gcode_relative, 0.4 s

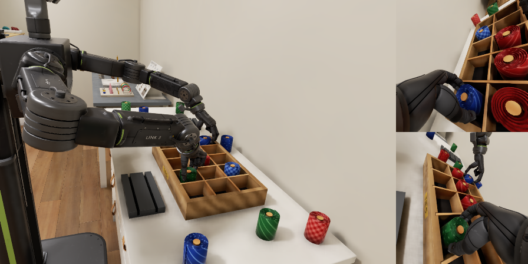R 471 -352 71, 0 0 -100, 70 71 1, 50, tips 12 7 105, 20 70 106, 6 69 105, -9 36 47, -18 35 42. L 629 -106 70, 0 0 -100, -72 70 0, 50, tips 13 -7 104, 20 -70 105, 5 -69 105, -9 -36 47, -18 -35 43. Base. Camera 206 -1014 488, 36 86 -36, 93 -36 9

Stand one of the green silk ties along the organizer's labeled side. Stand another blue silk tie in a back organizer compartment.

T1 G91 G1 X0.5 Y-0.1 Z0.9 A0.0 B0.0 C0.0 S66.6
T1 M100 (thumb) -0.2 -7.8 0.0
T1 M100 (index) 0.1 8.0 0.0
T1 M100 (middle) 0.0 9.0 0.0
T1 M100 (ring) 0.2 -1.2 3.3
T1 M100 (little) -0.3 -1.0 3.0
T2 G91 G1 X-0.6 Y0.0 Z0.0 A0.0 B0.0 C0.0 S67.5
T2 M100 (thumb) 0.1 8.9 -0.1
T2 M100 (index) 0.1 -7.7 0.0
T2 M100 (middle) 0.0 -9.5 0.0
T2 M100 (ring) 0.1 2.2 5.1
T2 M100 (little) -0.4 0.6 2.3
